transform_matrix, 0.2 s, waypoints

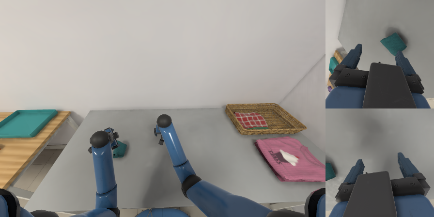R 558 -8 962, 31 0 -95, 0 -100 0, 94. L 503 309 995, 55 15 -82, -70 -45 -55, 94. Base. Head 0 42. Camera 114 1 1600, 74 0 -67, 0 -100 0
right matrix: 0.950 -0.001 0.312 0.558 0.000 -1.000 -0.003 -0.008 0.312 0.003 -0.950 0.962; gripper: 0.094
left matrix: 0.455 -0.699 0.552 0.503 -0.879 -0.452 0.152 0.309 0.143 -0.554 -0.820 0.995; gripper: 0.094
base: 0.000 0.000 0.000
head: -0.001 0.733

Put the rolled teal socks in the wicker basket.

right matrix: 0.950 -0.001 0.313 0.557 0.000 -1.000 -0.002 -0.009 0.313 0.002 -0.950 0.962
left matrix: 0.449 -0.703 0.551 0.503 -0.882 -0.446 0.150 0.308 0.140 -0.554 -0.821 0.995
base: -0.010 0.092 0.005
